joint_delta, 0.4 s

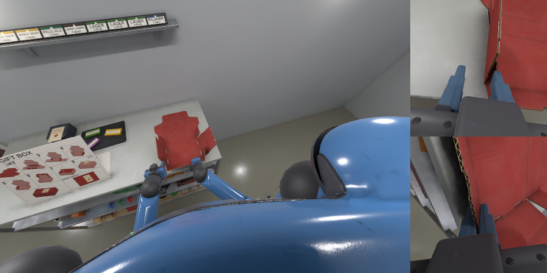R joints -37 -15 105 -26 -60 -45, 427 -57 31, 64 1 -77, 77 0 64, 7. L joints -16 -25 122 -13 -51 19, 435 150 107, 74 -4 -67, -3 -100 3, 40. Torso joints 814. Base. Head -17 58. Camera 95 -20 846, 51 -16 -85, -29 -96 0

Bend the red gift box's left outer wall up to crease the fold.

R558565502628349383493 L601731445708137381500 B500500500
